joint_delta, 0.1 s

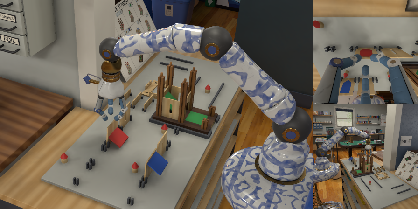R joints -7 44 1 67 -1 68 127, 635 71 126, 2 0 -100, -48 -88 -1, 26, tips 0 -21 146, 19 11 147, -18 10 147. Torso joints 529. Base. Camera 36 1105 991, 32 -76 -57, -91 -41 4

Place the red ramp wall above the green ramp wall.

R501496500515501483499501t500500500i501501500m500500500 B500500500
